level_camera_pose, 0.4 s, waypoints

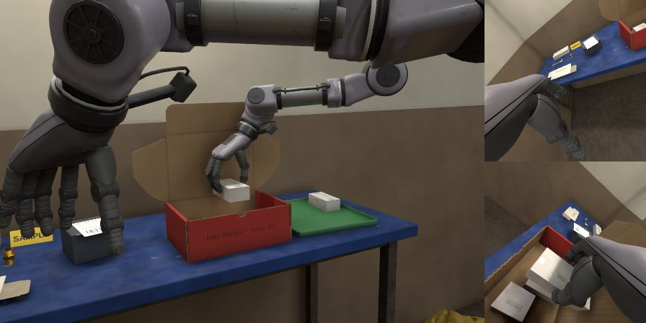R -39 225 979, 0 100 0, -90 0 -43, 51, tips 15 13 124, 23 79 125, 5 79 125, -14 79 122, -34 77 110. L -173 134 388, 0 100 0, 79 0 -61, 96, tips 15 12 123, 26 -105 124, 5 -106 125, -16 -106 122, -40 -102 103. Base. Camera 367, 0 16 99, 100 3 0
R490556495500600500410500457051t500500500i500500500m500500500r500500500l500500500 L457534347500600500579500439096t500500500i500500500m500500500r500500500l500500500 B500500500

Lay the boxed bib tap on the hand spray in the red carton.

R490569495500600500411500454036t501515498i499492499m500494499r500498500
